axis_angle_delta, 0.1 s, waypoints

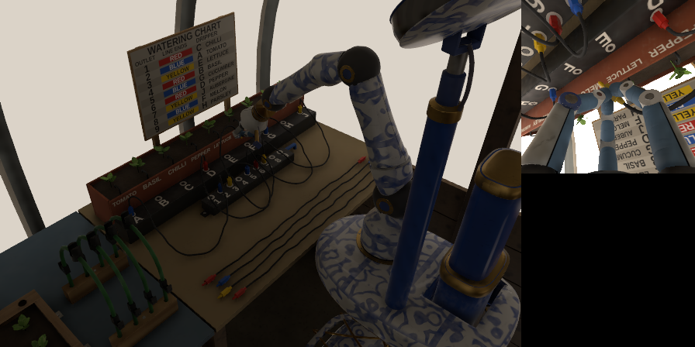R 638 -23 174, 63 -5 -77, 71 43 55, 1, tips 0 -2 144, 11 4 146, -11 5 146. Base. Camera -322 887 1037, 55 -57 -62, -73 -68 -1

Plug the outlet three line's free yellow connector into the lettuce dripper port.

position: 3.3 1.7 -4.4; rotation: 0.72 -0.42 -0.55 19.7; gripper: 0.5; thumb: 0.0 1.1 -0.7; index: -2.0 -1.0 -1.4; middle: 2.0 -1.1 -1.3
base: 0.0 0.0 0.0
